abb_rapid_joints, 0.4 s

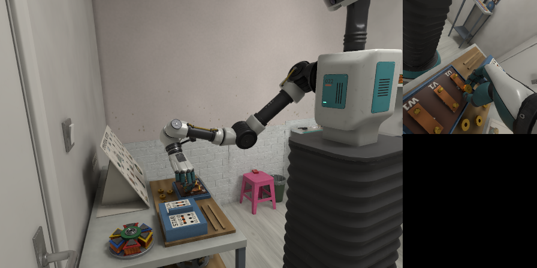R joints 34 24 71 59 -111 -91, 479 -315 60, 0 0 -100, -10 99 0, 18, tips 15 31 124, 23 64 125, 6 63 125, -10 40 63, -21 39 57. Torso joints 442. Base. Camera 832 555 493, -43 -88 -23, -90 44 -3
MoveAbsJ [33.8,23.6,70.9,59.0,-110.7,-91.3], vmax, fine, tool0;
g_MoveTo 18.2;
Set_thumb [15.2,30.6,124.3];
Set_index [23.2,64.5,124.7];
Set_middle [5.9,63.2,125.4];
Set_ring [-9.5,39.9,62.7];
Set_little [-20.8,39.1,56.6];
Set_torso [441.8];
Set_base [0.0,0.0,0.0];

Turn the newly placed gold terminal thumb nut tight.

MoveAbsJ [14.3,29.6,96.6,55.3,-82.0,-41.0], vmax, fine, tool0;
g_MoveTo 3.2;
Set_thumb [15.8,40.5,122.0];
Set_index [23.1,61.4,124.3];
Set_middle [5.9,58.8,123.5];
Set_ring [-9.5,39.9,58.7];
Set_little [-20.8,39.9,52.7];
Set_base [0.0,0.2,0.0];
